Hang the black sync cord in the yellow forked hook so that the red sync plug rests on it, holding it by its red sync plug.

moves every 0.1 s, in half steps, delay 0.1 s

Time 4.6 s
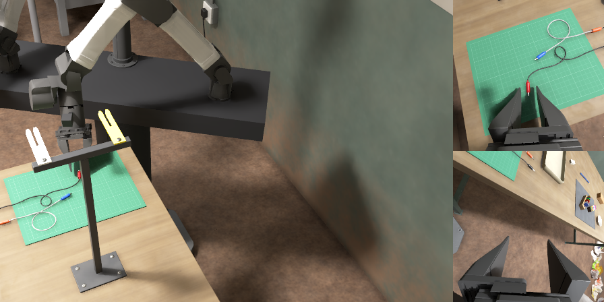C542 R350737530495574433425452453075 L422751503512584448402501479030

L511522493
L509518494
hold
hold
L509510496499500496470
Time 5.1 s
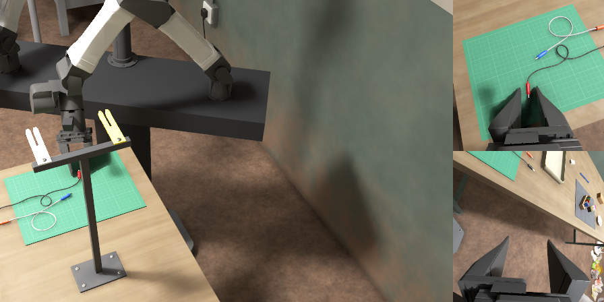C542 R350737530495574433425452453075 L422752503512584448402501479030

hold
hold
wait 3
L503478497500500498500
L502444500498500500500
L500404502496494507500
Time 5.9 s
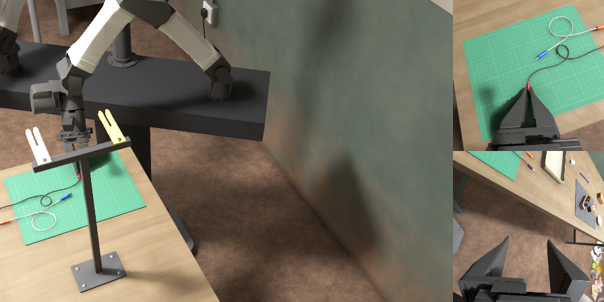C542 R350737530495574433425452453075 L423752503513584448402502479007

L496368501490484517500
L494342500483472529500
L500332500478462536500
L508334500476452543500
L516342500475446548500
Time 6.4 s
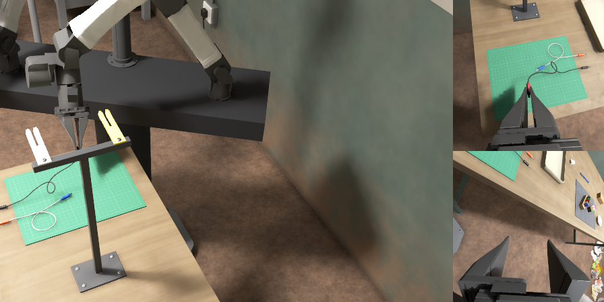C542 R350737530495574433425452453075 L424726504510582443408486463007

L522356497474444550500
L525368494474442550500
L527380491472442552500
L525390492473444554500
L529400491473444556500
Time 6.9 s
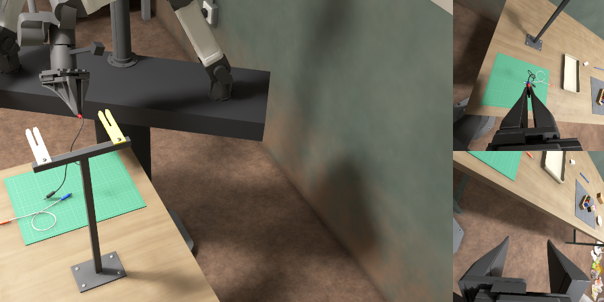C542 R350737530495574433425452453075 L428701503509574433441450436007

L530406486473444556500
L529414484473446556500
L529418484471446557500
L529422484472448559500
L529424484472448559500
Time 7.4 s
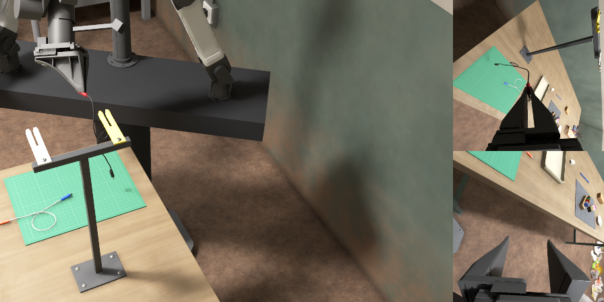C542 R350737530495574433425452453075 L433686500510565424493425435007

L529430484472450561500
L529432482470450561500
L528438479470450561500
L524440473469450564500
L524442471469452564500
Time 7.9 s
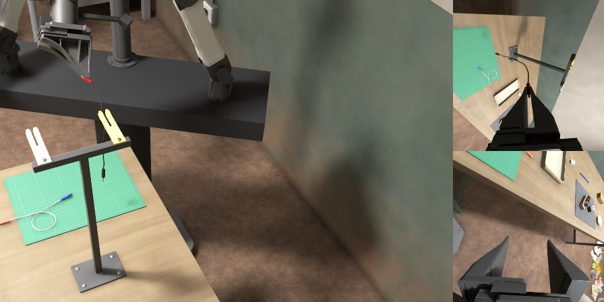C542 R350737530495574433425452453075 L437675497513554417547423457007

L526446471469454564500
L527450468467456564500
L528452464467456564500
L529456460467456564500
L530466455468458560500
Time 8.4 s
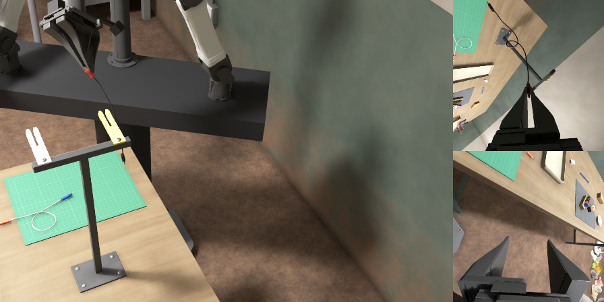C542 R350737530495574433425452453075 L441667490519543412586449493007

L526470450469462557500
L523474445470464553500
L520480441473468548500
L518488440475474541500
L514492441483482529500
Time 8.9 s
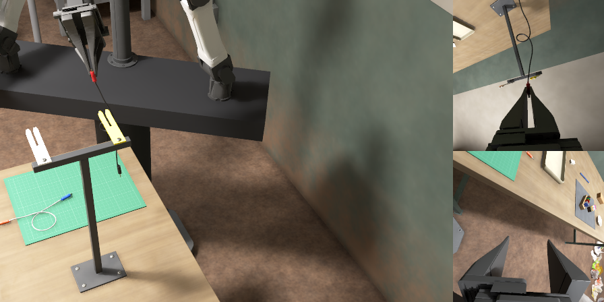C542 R350737530495574433425452453075 L445663479527534410596487523007

L510490444488490519500
L507490453493494512500
L500494461
L496500474
hold
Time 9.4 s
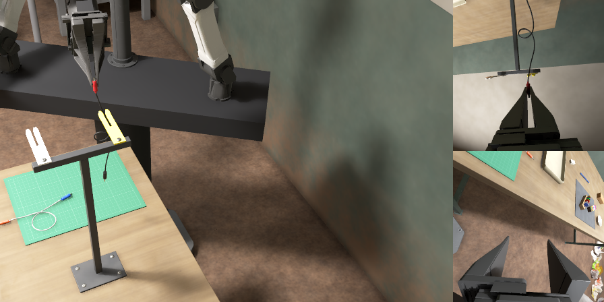C542 R350737530495574433425452453075 L447661470529531409595500530007

hold
L498498490
hold
hold
hold
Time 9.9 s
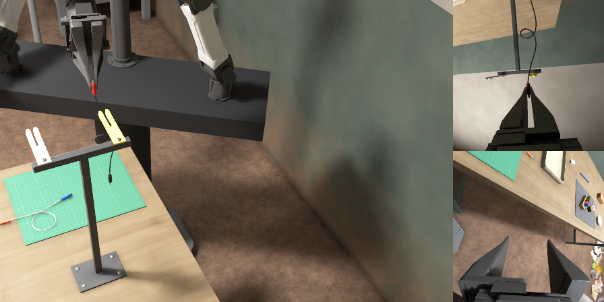C542 R350737530495574433425452453075 L447661469529531410595500530007

hold
L496500493
hold
hold
hold
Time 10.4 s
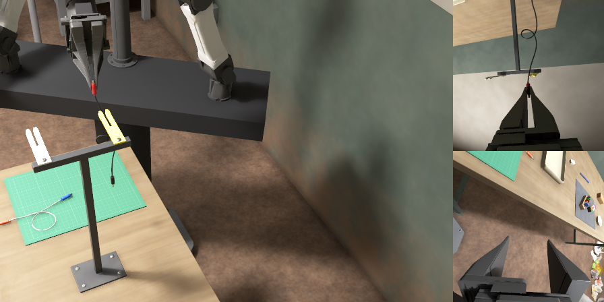C542 R350737530495574433425452453075 L446661469529531410595500530007

hold
hold
hold
hold
hold
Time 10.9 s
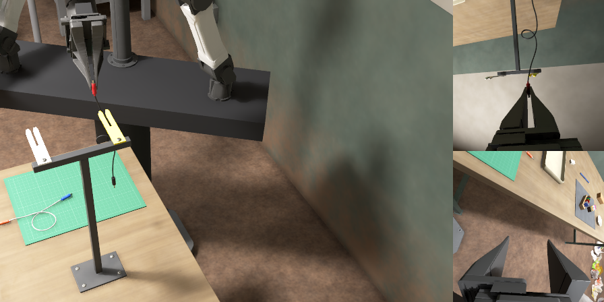C542 R350737530495574433425452453075 L446661469529531410595500530007

hold
hold
L501506487502502500500
L506510482
L510510473
L512508468
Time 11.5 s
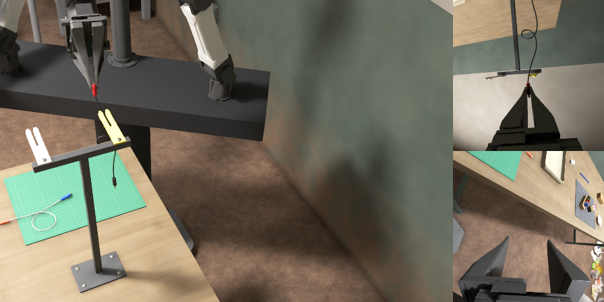C542 R350737530495574433425452453075 L447661468528531409595500530007

L516504465500500500500
L515502463
L515502461
L514502459
L514502459500500500500
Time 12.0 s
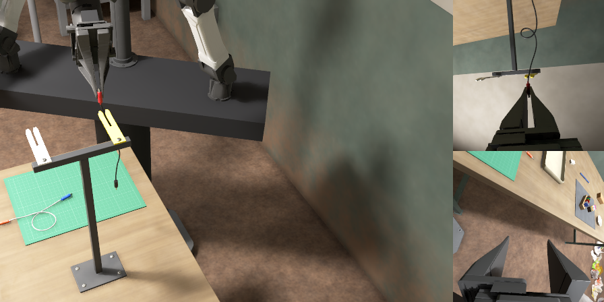C542 R350737530495574433425452453075 L451662462529532410595499530007

L515502461501500498500
L514508467505500495500
L512516474508500492500
L511522485511500487500
L506522492513498484500
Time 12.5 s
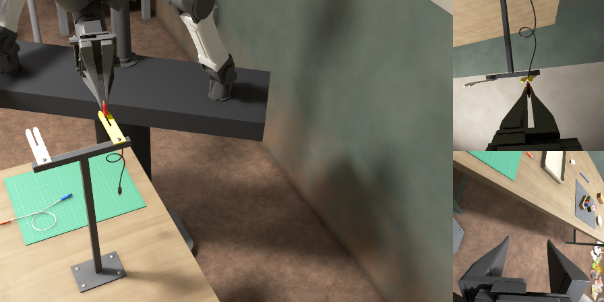C542 R350737530495574433425452453075 L454663456530533411595495530007

L503518495511500487500
L503514495508498490500
hold
hold
hold
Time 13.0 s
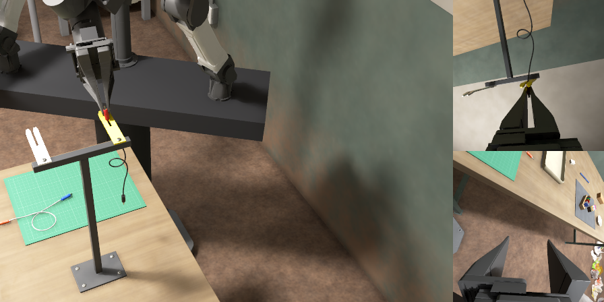C542 R350737530495574433425452453075 L454664455532536412595488530007

hold
hold
hold
hold
hold
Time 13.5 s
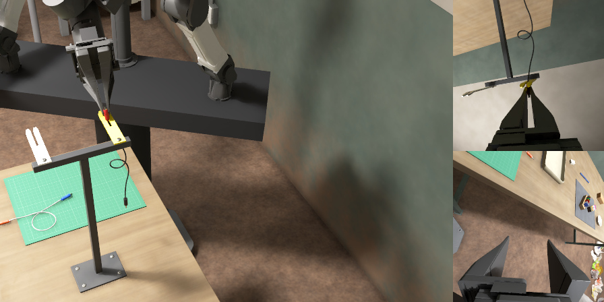C542 R350737530495574433425452453075 L454664455532536412595488530007

hold
hold
hold
hold
hold
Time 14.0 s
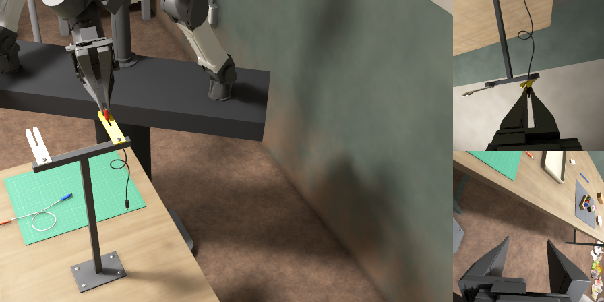C542 R350737530495574433425452453075 L454664455532536412595488530007

hold
hold
hold
hold
hold
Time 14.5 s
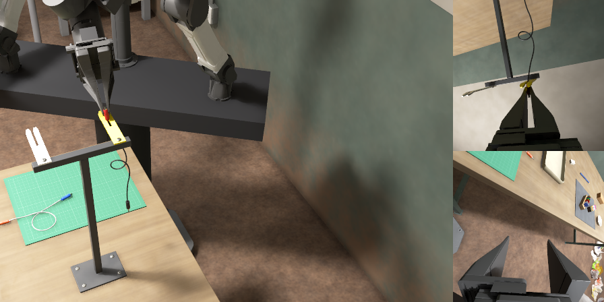C542 R350737530495574433425452453075 L454664455532536412595488530007

hold
L501510498503500495519
L503506497501500498525
L503506497
L500504502501500498503
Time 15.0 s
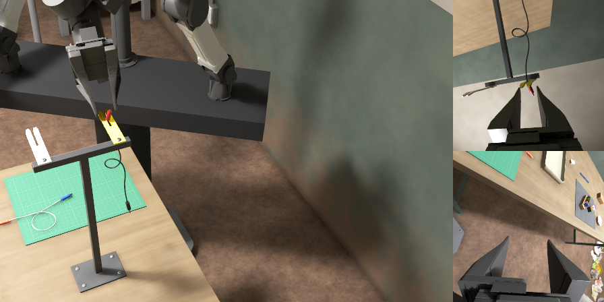C542 R350737530495574433425452453075 L454664455532535412595488530032

L496492516500500500500
L492478533499498502506
L487466555
L479454573495500503506
L477452586
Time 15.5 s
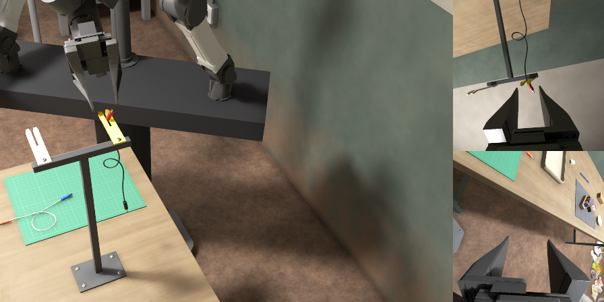C542 R350737530495574433425452453075 L451663462532536413595488530047

L477454595495500503504
L477468588
L480480577498498500500
L486482559
L492482543
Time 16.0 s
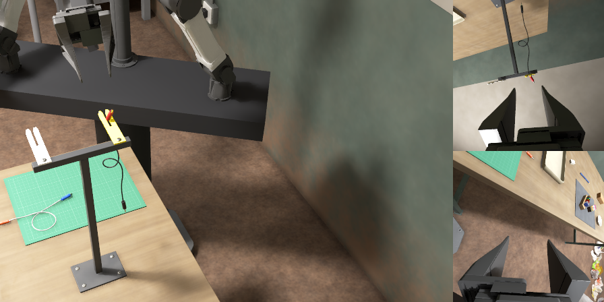C542 R350737530495574433425452453075 L446659479532536412595488529051

L494492524
L495502512500500498500
hold
hold
hold
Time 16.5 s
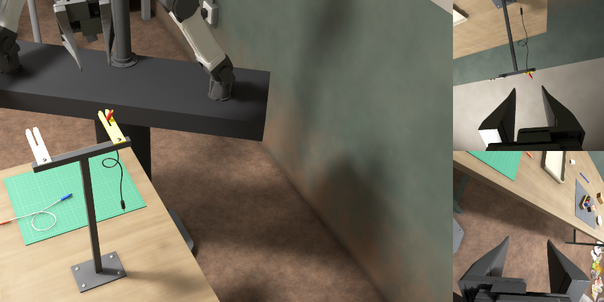C542 R350737530495574433425452453075 L445658481532536412595489530051

hold
hold
hold
hold
hold
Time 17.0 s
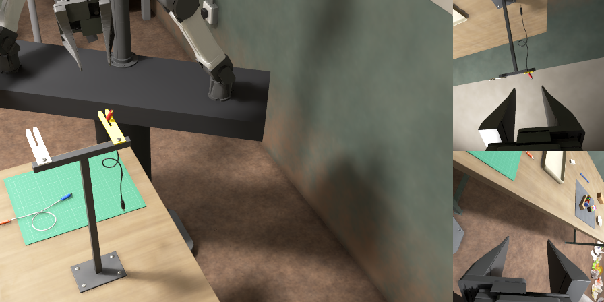C542 R350737530495574433425452453075 L445658481532536412595489530051

done
